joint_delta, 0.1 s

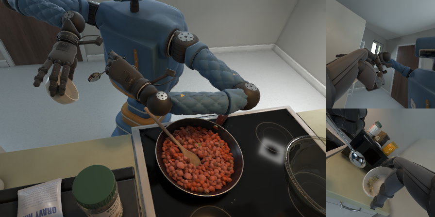R joints 121 22 -91 119 -134 69 -106, 513 53 214, 48 13 -87, 71 53 47, 96, tips 11 -14 120, 29 110 121, 6 107 127, -22 144 97. L joints 90 71 -77 118 6 52 138, 360 143 266, -56 -77 -30, -48 60 -64, 0, tips 17 -36 108, 24 -51 109, 6 -44 68, -13 -41 61. Torso joints 297. Camera 772 538 644, -61 -31 -73, -52 85 8

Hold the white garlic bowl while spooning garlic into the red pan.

R501500500500500500500495t501517505i499488504m500487501r500500500 L442464512498575452437501t501496497i500503499m500500500r500500500
